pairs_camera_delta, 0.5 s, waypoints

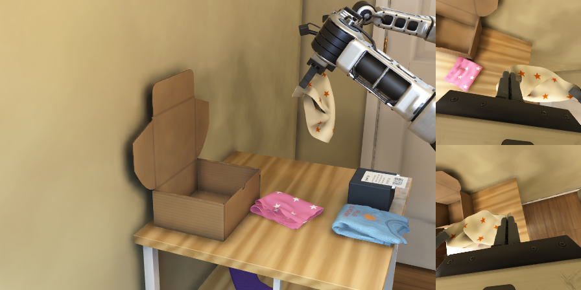R 319 -233 1622, -53 75 40, 42 -18 89, 3. L 243 -175 1466, -43 69 59, 41 -43 80, 2. Base. Camera 652, 0 -94 -34

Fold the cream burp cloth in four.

R: position x=+2 y=-1 z=+4 rotation rx=+0.7 ry=-0.9 rz=+4.5 grip=-1 | L: position x=-4 y=+4 z=-10 rotation rx=+2.9 ry=-1.8 rz=+3.1 grip=-1 | base forward=+0 left=+0 turn_left=+0.0
